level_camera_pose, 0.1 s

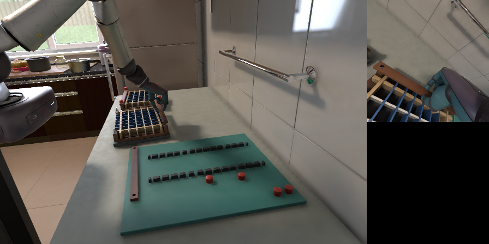R -126 351 979, 3 100 0, 98 -3 18, 7, tips 15 30 124, 16 61 125, 6 43 71, -10 40 64, -20 35 60. Base. Camera 437, -3 40 92, 100 6 0
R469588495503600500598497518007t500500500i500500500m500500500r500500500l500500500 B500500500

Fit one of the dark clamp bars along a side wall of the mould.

R469590495503600500598497518000t501509497i502491497l501500500
